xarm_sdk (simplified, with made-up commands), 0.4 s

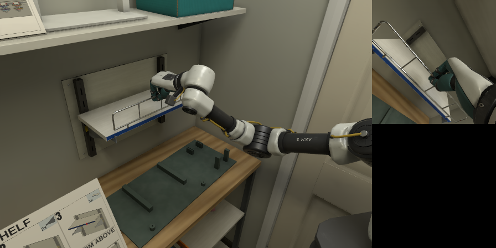R 477 -612 426, 14 -50 -86, 66 -60 46, 0, tips 16 48 122, 22 53 126, 6 46 124, -12 46 121, -27 48 109. Base. Camera 559 200 830, -19 -83 -53, -98 20 4
arm.set_servo_cartesian([477.0, -612.1, 426.0, 152.0, 14.2, 40.4])
arm.set_gripper_position(0)
arm.move_thumb(16.3, 48.1, 122.2)
arm.move_index(21.9, 53.0, 126.4)
arm.move_middle(6.0, 46.1, 123.7)
arm.move_ring(-11.6, 46.1, 121.4)
arm.move_little(-26.7, 47.5, 108.7)
base.move(0.0, 0.0, 0.0)

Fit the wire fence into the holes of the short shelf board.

arm.set_servo_cartesian([497.2, -641.1, 422.6, 151.8, 14.3, 40.3])
arm.move_thumb(21.6, 83.8, 97.7)
arm.move_index(18.2, 22.0, 109.4)
arm.move_middle(5.0, 38.0, 118.7)
arm.move_ring(-11.8, 44.6, 120.7)
arm.move_little(-26.6, 47.2, 108.6)
base.move(-0.1, -0.1, 0.0)
